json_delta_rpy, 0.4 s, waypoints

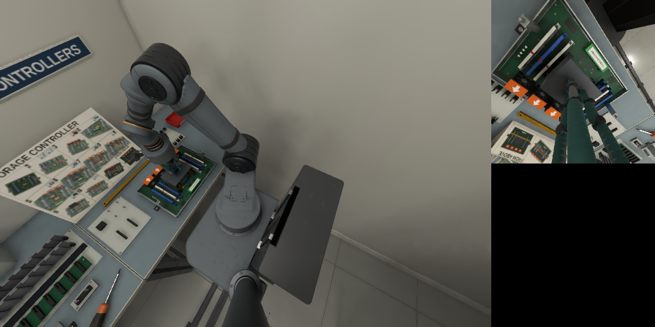R 428 -42 85, -1 0 -100, -100 -1 1, 29. Base. Camera -28 110 752, 25 -44 -86, -87 -49 0

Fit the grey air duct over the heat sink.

{"arm": {"position": {"x": 7.5, "y": 5.2, "z": 26.8}, "rotation": {"roll": 0.0, "pitch": 0.2, "yaw": -0.1}, "grip": 0.32}, "base": {"forward": 0.0, "left": -0.3, "turn_left": 0.0}}
